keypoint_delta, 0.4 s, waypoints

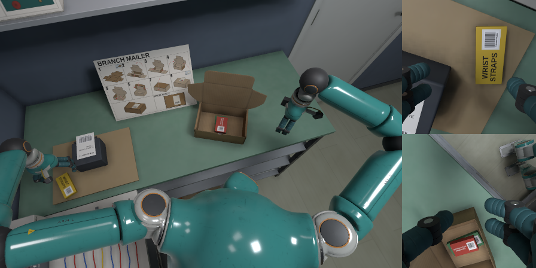R 316 694 401, 0 100 0, -44 0 -90, 31, tips 0 -24 145, 12 23 147, -12 24 147. L -531 827 250, 0 100 0, -83 0 -56, 76, tips 0 47 146, 12 -46 147, -12 -46 147. Base. Camera 959, 1 89 46, 100 -1 0

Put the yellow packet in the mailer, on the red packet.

R500500501499501495503501503t500501500i500500500m500500500 L477535471498500492498502508t500500500i500500500m500500500 B500500500
